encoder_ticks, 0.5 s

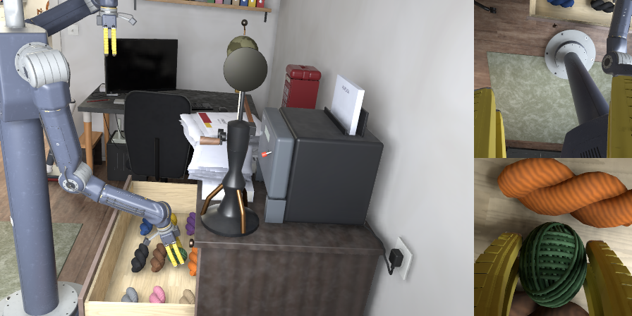R joints 8 -10 43 72 155 59 154, 458 -424 33, 32 -19 -93, -50 -86 0, 67. L joints 112 17 -75 119 -101 120 -137, 365 6 818, 0 0 -100, -39 -92 0, 110. Camera -368 -1643 1133, 62 68 -39, 76 -64 9
2145,1939,2543,2866,3808,2715,3800,67,3327,2243,1198,3403,893,3418,485,110

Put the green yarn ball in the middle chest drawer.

2150,1942,2548,2844,3810,2698,3804,66,3327,2243,1198,3402,893,3418,485,110
